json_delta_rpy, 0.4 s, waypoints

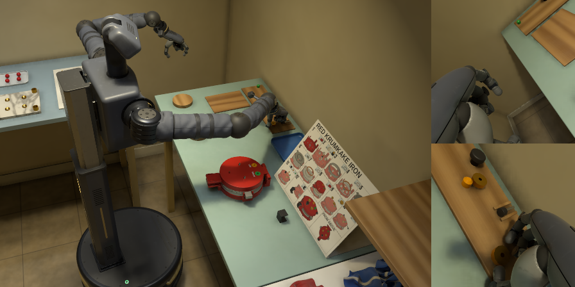R 725 -87 17, 0 0 -100, 92 39 0, 21, tips 17 22 106, 17 72 107, 6 43 75, -10 40 66, -21 39 60. L 451 402 184, 0 0 -100, -98 18 0, 42, tips 15 -7 118, 15 -86 120, 7 -43 74, -10 -40 66, -21 -39 59. Base. Camera -292 -1373 1295, 37 66 -66, 89 -46 4

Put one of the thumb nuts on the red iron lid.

{"right": {"position": {"x": 0.5, "y": 0.0, "z": -10.2}, "rotation": {"roll": -0.1, "pitch": -0.1, "yaw": 0.0}, "grip": 0.23, "thumb": {"thumb_x": 0.0, "thumb_y": -0.2, "thumb_z": 0.0}, "index": {"index_x": 0.0, "index_y": 0.1, "index_z": 0.0}, "middle": {"middle_x": 0.0, "middle_y": 0.0, "middle_z": 0.1}, "ring": {"ring_x": -0.4, "ring_y": 0.1, "ring_z": -0.8}, "little": {"little_x": 0.7, "little_y": 0.1, "little_z": -0.6}}, "left": {"position": {"x": -0.2, "y": 0.0, "z": 0.1}, "thumb": {"thumb_x": -0.1, "thumb_y": 0.1, "thumb_z": 0.0}, "middle": {"middle_x": 0.0, "middle_y": 0.0, "middle_z": 0.1}, "ring": {"ring_x": 0.0, "ring_y": 0.1, "ring_z": -0.1}, "little": {"little_x": 0.2, "little_y": 0.0, "little_z": -0.3}}, "base": {"forward": 0.2, "left": 0.0, "turn_left": 0.0}}
